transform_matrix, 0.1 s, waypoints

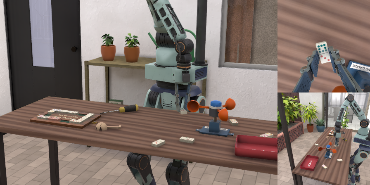R 287 249 81, 0 0 -100, -73 68 0, 27. Base. Camera 1825 1140 590, -78 -58 -24, -60 80 0
matrix: -0.679 -0.734 -0.004 0.287 -0.734 0.679 0.000 0.249 0.003 0.002 -1.000 0.081; gripper: 0.027
base: 0.000 0.000 0.000

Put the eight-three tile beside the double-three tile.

matrix: -0.527 -0.850 -0.003 0.349 -0.850 0.527 -0.001 0.169 0.003 0.002 -1.000 0.081; gripper: 0.000
